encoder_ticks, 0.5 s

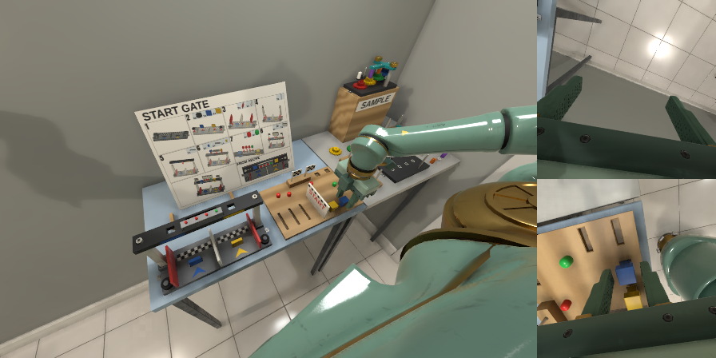R joints 73 97 -92 125 -126 76 109, 309 -446 41, 1 1 -100, -99 17 0, 36. L joints 141 58 -128 105 -102 100 -172, 474 338 249, 0 0 -100, 0 100 0, 110. Torso joints 278. Base. Camera 155 -46 531, 54 -39 -74, -58 -81 0
2876,3153,1001,3469,616,2909,3292,36,3649,2712,590,3243,889,3187,88,110,278,0,0,2048

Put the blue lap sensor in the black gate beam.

2878,3155,1004,3472,616,2913,3291,0,3649,2712,590,3243,889,3187,88,110,278,0,0,2048
